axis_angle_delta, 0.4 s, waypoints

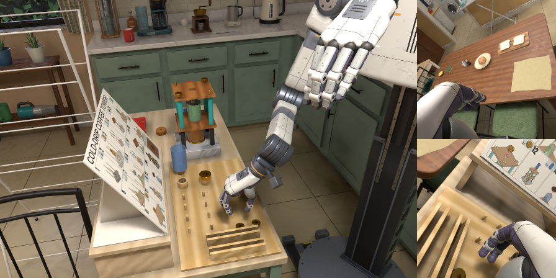R 499 -200 88, -1 -1 -100, 78 -63 0, 37, tips 15 21 124, 24 72 126, 6 73 125, -10 40 66, -21 39 59. L 539 57 562, 0 0 -100, -100 0 0, 96, tips 15 12 123, 21 -106 124, 4 -106 125, -13 -107 122, -28 -104 102. Base. Camera 999 305 773, -53 -67 -52, -76 64 -5

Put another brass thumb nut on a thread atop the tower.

right position: 0.2 1.2 -4.0; rotation: 0.47 -0.40 0.79 1.2; gripper: 3.6; thumb: 0.0 0.0 0.0; middle: 0.0 0.0 0.0; ring: 0.0 0.0 0.0; little: 0.0 0.0 0.0
left position: 0.0 0.0 0.0
base: 0.0 0.0 0.0
